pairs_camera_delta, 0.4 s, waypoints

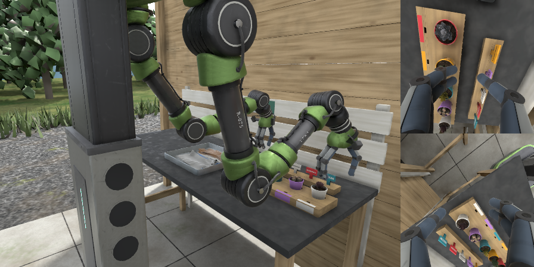R 441 125 831, 1 97 25, -99 4 -13, 79, tips 0 -49 145, 12 48 146, -12 47 147. L 315 51 1253, 1 97 25, 78 -16 61, 36, tips 0 27 146, 12 -26 147, -12 -26 147. Base. Camera 1320, -1 -97 -25

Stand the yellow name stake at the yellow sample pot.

R: position x=+0 y=+0 z=+0 grip=+1 thumb thumb_x=+0 thumb_y=+0 thumb_z=+0 index index_x=+0 index_y=+0 index_z=+0 middle middle_x=+0 middle_y=+0 middle_z=+0 | L: position x=+26 y=-1 z=+47 rotation rx=+0.2 ry=+0.3 rz=-0.3 grip=-9 thumb thumb_x=+0 thumb_y=-4 thumb_z=-1 index index_x=+0 index_y=+3 index_z=+0 middle middle_x=+0 middle_y=+4 middle_z=+0 | base forward=+0 left=+0 turn_left=+0.0
